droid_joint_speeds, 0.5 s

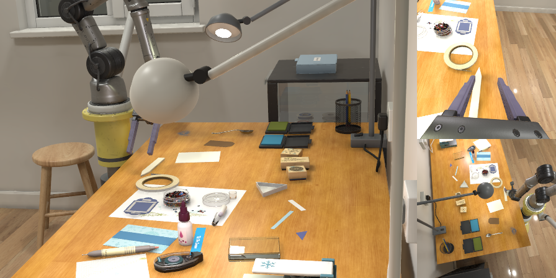R joints 11 -27 83 112 -81 42 -18, 151 -192 807, -8 -66 -75, -99 11 0, 52. Camera 727 -1833 1351, -21 93 -29, 98 21 -6

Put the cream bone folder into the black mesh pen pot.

[-0.51, 0.22, -0.10, -0.10, 0.45, 0.06, 0.07, 0.35]
